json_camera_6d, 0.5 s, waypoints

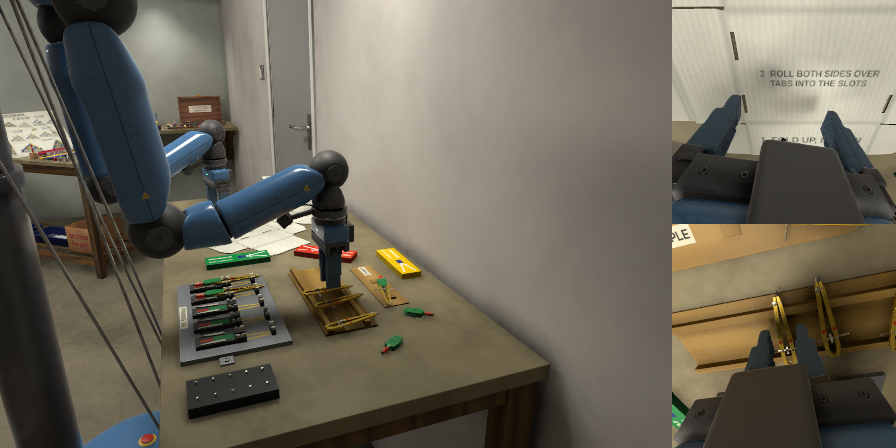R -12 111 940, 1 95 31, 33 29 -90, 28. L -350 -47 1385, 2 95 31, 55 25 -80, 94. Base. Camera 441, -2 -95 -31
{"right": {"position": [-0.012, 0.111, 0.940], "rotation": [0.945, -0.110, 0.307, 0.326, 0.293, -0.899], "gripper": 0.028}, "left": {"position": [-0.350, -0.047, 1.385], "rotation": [0.834, -0.184, 0.520, 0.551, 0.253, -0.795], "gripper": 0.094}, "base": [0.000, 0.000, 0.000]}

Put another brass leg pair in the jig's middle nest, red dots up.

{"right": {"position": [-0.012, 0.123, 0.945], "rotation": [0.945, -0.112, 0.307, 0.326, 0.292, -0.899], "gripper": 0.028}, "left": {"position": [-0.350, -0.047, 1.385], "rotation": [0.834, -0.185, 0.520, 0.551, 0.253, -0.795], "gripper": 0.094}, "base": [0.000, 0.000, 0.000]}
